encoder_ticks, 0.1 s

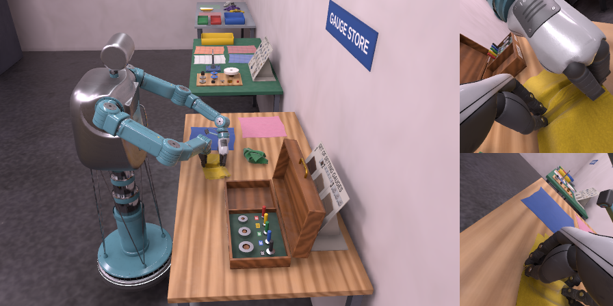R joints 69 25 -96 85 84 -38 -28, 438 -8 16, 0 0 -100, 13 99 0, 0, tips 16 39 125, 24 50 125, 8 49 125. L joints 69 6 -86 45 105 -50 -60, 535 -11 16, -1 0 -100, -11 99 0, 0, tips 14 -34 125, 23 -47 125, 9 -50 125. Torso joints 378. Base. Camera 470 -1682 1143, 5 84 -53, 100 -6 0
2834,2330,961,3018,3009,1614,1734,0,16,39,125,24,50,125,8,49,125,2836,2118,1065,2554,3239,1483,1364,0,14,-34,125,23,-47,125,9,-50,125,378,0,0,2048

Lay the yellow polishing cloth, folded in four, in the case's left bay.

2842,2336,961,3035,3003,1607,1750,0,18,62,115,21,41,121,5,39,120,2843,2130,1063,2579,3232,1481,1383,0,18,-59,116,20,-39,121,5,-40,119,378,0,0,2048
